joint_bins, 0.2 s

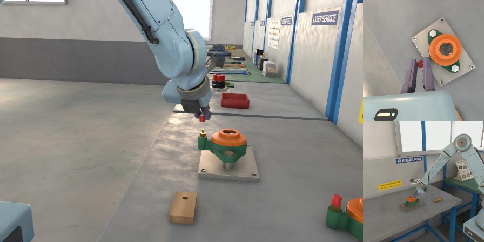R joints 71 26 12 117 71 23 64, 384 -431 117, 60 -25 -76, -37 -93 1, 13. Torso joints 514. Camera -343 -457 313, 95 11 -28, 12 -99 2

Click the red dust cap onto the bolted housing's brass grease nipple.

127 128 128 128 128 128 128 0 128
